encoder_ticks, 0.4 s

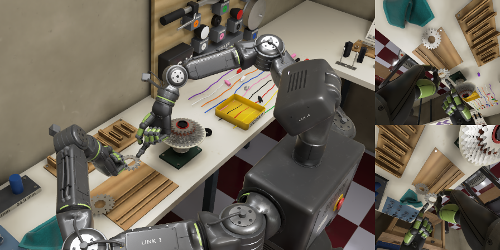R joints 108 23 -108 88 140 -51 139, 482 87 208, -4 98 -21, -13 -21 -97, 0, tips 33 78 95, 29 110 121, 5 41 64, -10 37 59, -22 37 54. L joints 85 54 -75 93 122 -79 131, 483 136 206, -2 -98 -21, 11 -21 97, 0, tips 33 -78 94, 29 -110 122, 5 -40 64, -10 -38 59, -22 -38 55. Torso joints 371. Base. Camera -211 768 1067, 47 -62 -63, -77 -64 5
3281,2309,817,3046,3640,1473,3626,0,33,78,95,29,110,121,5,41,64,-10,37,59,-22,37,54,3014,2662,1199,3104,3439,1147,3541,0,33,-78,94,29,-110,122,5,-40,64,-10,-38,59,-22,-38,55,371,0,0,2048

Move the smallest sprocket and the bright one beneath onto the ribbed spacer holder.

3210,2271,794,3037,3601,1548,3621,0,33,78,94,28,105,123,5,40,64,-10,37,60,-22,38,54,2946,2688,1168,3093,3430,1194,3449,0,33,-78,95,28,-106,122,5,-41,64,-10,-38,59,-22,-38,55,371,0,0,2048
